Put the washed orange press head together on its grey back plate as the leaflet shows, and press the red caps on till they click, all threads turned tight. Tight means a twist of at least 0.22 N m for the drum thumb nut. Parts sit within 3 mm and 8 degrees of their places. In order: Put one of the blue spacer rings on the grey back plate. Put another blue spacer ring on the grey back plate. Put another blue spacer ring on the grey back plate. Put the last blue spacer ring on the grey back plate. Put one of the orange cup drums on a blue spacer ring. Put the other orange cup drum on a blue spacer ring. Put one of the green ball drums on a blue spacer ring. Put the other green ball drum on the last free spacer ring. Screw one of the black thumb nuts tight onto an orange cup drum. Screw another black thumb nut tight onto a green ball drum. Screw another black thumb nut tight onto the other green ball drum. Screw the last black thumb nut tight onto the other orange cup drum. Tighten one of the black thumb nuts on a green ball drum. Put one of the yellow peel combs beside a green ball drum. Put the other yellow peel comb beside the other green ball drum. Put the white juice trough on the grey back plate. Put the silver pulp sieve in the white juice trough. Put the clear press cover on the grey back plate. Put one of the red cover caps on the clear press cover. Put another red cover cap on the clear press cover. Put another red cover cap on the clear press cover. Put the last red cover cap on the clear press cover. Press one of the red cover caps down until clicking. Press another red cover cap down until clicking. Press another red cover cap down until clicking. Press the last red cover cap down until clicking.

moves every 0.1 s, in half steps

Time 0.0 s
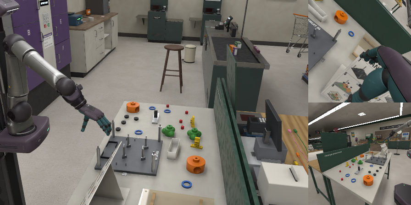C524 R441663540500600500600500497096t515488623i521606624m504606625r487607622l472604602e345579583

R498498499
R498494499
R498482499e500482500
R497464501e500464500
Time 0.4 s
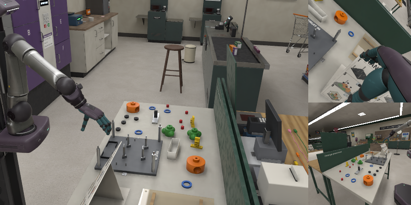C524 R441661540500600500600500497096t515488623i521606624m504606625r487607622l472604602e345579583

R497446501e499448502
R497434501e496444502
R498434499e497446501
R498440499e497448501
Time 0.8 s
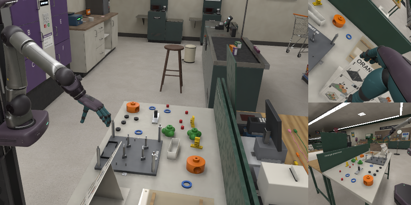C524 R441651540500600500600500497096t515488623i521606624m504606625r487607622l472604602e344570583

R498448499e500450500
R498452499e500450500
R498454499e503450499
R498464499e504452498
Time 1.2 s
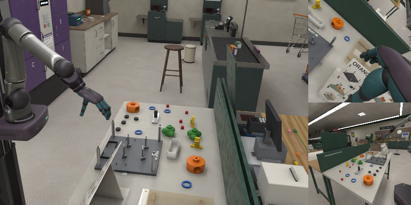C524 R441642540500600500600500497096t515488623i521606624m504606625r487607622l472604602e344561583

Re504468498
hold
R497500501
hold
hold
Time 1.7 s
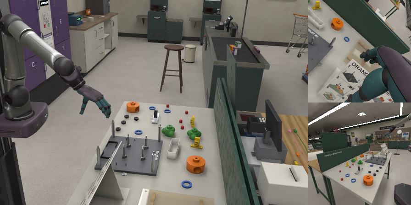C524 R441641540500600500600500497096t515488623i521606624m504606625r487607622l472604602e345557583

hold
hold
Ri501500500r500487501l500497502
Ri502500500m501500500r500460494l502476507
Ri502500500m502500500r502439468l506444494
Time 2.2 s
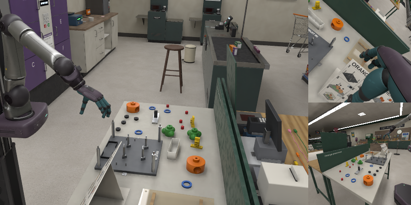C524 R441641540500600500600500497096t515488623i522605624m504606625r487578620l473589608e345557583

Rm502500500r503449451l507439465
Rr502476453l504462454
Rr501496474l501490464
Rl500500488
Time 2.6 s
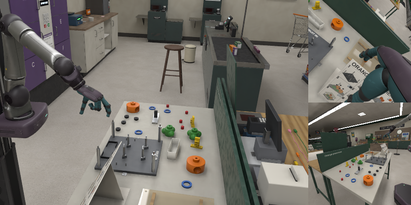C524 R441641540500600500600500497096t515488623i523606624m506606625r490540567l478538563e345557583

Rt500502501i501497501m500498500l501501495
R493502508500512500500t500505501i500494501m500495500
R486506520500530500500t500504501i500494501
R479510529500548500500t500504501m500495500
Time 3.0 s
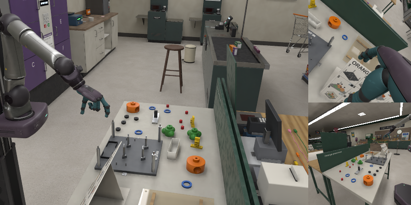C524 R441642541500600500600500490094t515492624i523600625m506602625r490541567l479539560e343557584

R477510533500558500500t500507501i500498500m500498500r500500499l500500499
R479510532500562500500t500502500i501500500m500498500
R483510530500562500500i500501500
R484512528498564499500i500501500
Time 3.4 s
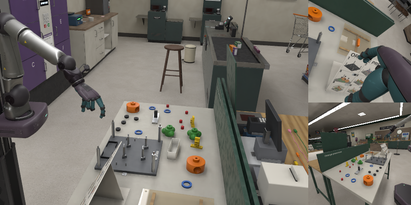C524 R437644548499600501588501453089t515495624i524599625m506599625r490540566l479539559e336557586

R482512527498564499500
R479512532498570499500
R478512534499580497500
R474518541498586499500
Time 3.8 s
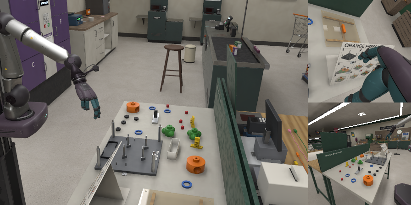C524 R434646553499600500567501425090t515495624i524599625m506599625r490540566l479539559e335557587

R469522549498586499500
R460528565500570500500
R451536582500542500500
R446540587
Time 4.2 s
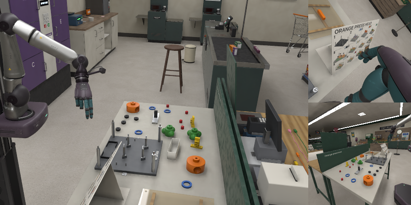C524 R427652565500600500529500404090t515495624i524599625m506599625r490540566l479539559e339557587

R449538581
R461528560
hold
hold
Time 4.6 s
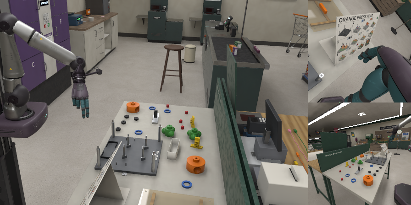C524 R421656575500600499529499404090t515495624i524599625m506599625r490540566l479539559e338557587

R497500501
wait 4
R498500496
hold
hold
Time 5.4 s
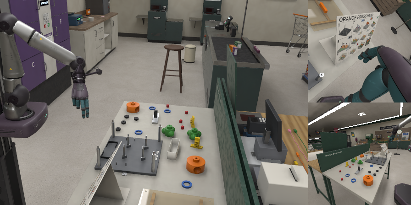C524 R421656575500600500529500404090t515495624i524599625m506599625r490540566l479539559e338557587

R506494510t500513500i500488500m500488500
R514492524500498500500
R529508549500490500500t500512500i500490500m500488500
R540530567500480500500t500502500i500500499m500498500
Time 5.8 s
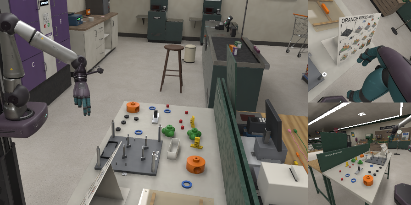C524 R424656579500600500530500405066t515507624i524588626m506588625r490540566l479539559e340557587

R553554585500466500500t500515499i500493500m500492499r500500499l500501499
R561566595501454498500t500503500i500495500m500496500r500500501l500501500
R562572600501446498500t500512499i500493500m500493499r500500499
R563572603501442498500t500495500i500499500m500501500r500500501
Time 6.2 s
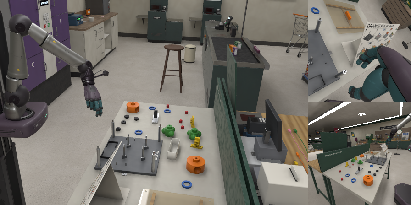C524 R434666594500600499551500414052t515515624i524582625m506582625r490540566l478540559e353559590

R561574602501442498500i500501500
R561576602502442501500
R561576602503442499500i500501500
R561576602501442498500
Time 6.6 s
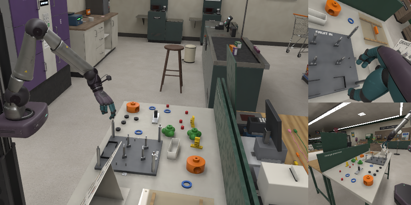C524 R445679611499600500577500436057t515511624i524583625m506583625r490540566l478540559e369564595

R562576600501440498500
R562574600501440498500
R562574600501440498500
R562574600501442498500
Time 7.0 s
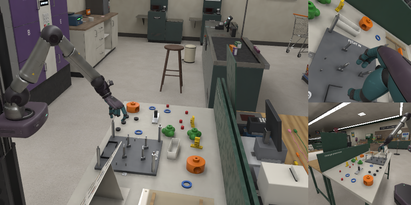C524 R456692629499600500594500466057t515511624i524583625m506583625r490540566l478540559e383572602

R562576600501442498500e581570532
R563576599501442498500
R563576599501442498500
R563576599501442498500
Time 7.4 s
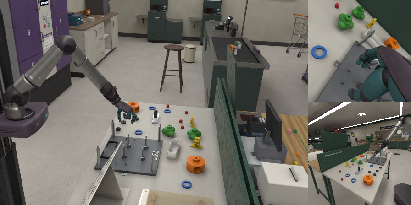C524 R467705646499600499600501500057t515511624i524583625m506583625r490540566l478540559e397585607

R562576598501442498500
R563576596501446498500
R560574588503456499500
R554568579503468499500
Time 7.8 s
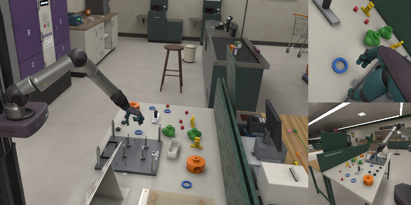C524 R476717661499600499596501528057t515511624i524583625m506583625r490540566l478540559e409602610

R541562558501480498500
R526552536
R514534515
hold
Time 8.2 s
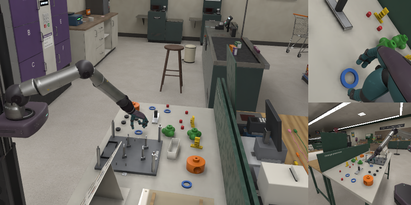C524 R483729671499600499592501539057t515511624i524583625m506583625r490540566l478540559e414615612

hold
hold
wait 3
R497496498
hold
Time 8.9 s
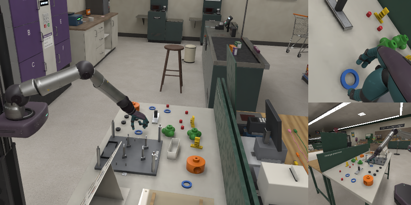C524 R483729671500600500592500539057t515511624i524583625m506583625r490540566l478540559e414616612

hold
hold
R497516498
R497534498e507528508
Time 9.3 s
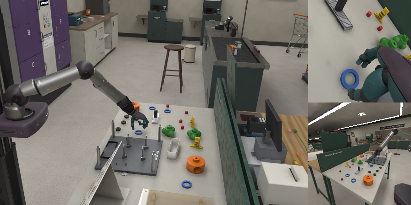C524 R483730671500600500592500539057t515511624i524583625m506583625r490540566l478540559e414616612

R496544500
R497538498
R497524498
hold
